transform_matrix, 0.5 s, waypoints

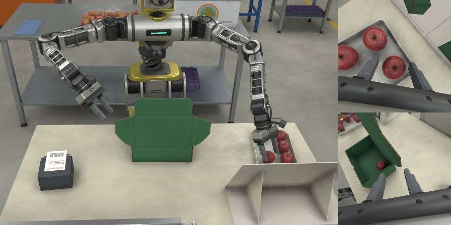R 517 -245 226, 38 61 -70, 85 -53 0, 42. L 629 422 59, 39 26 -88, 55 -83 0, 67. Base. Camera 1730 -169 1062, -81 12 -57, 12 99 3
right matrix: 0.369 0.849 0.379 0.517 0.591 -0.529 0.609 -0.245 0.718 0.000 -0.697 0.226; gripper: 0.042
left matrix: 0.735 0.552 0.394 0.629 0.486 -0.834 0.262 0.422 0.473 -0.001 -0.881 0.059; gripper: 0.067
base: 0.000 0.000 0.000

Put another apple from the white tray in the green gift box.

right matrix: 0.368 0.849 0.380 0.517 0.591 -0.529 0.609 -0.245 0.718 0.000 -0.696 0.227
left matrix: 0.735 0.547 0.401 0.629 0.480 -0.837 0.263 0.422 0.480 -0.001 -0.877 0.029
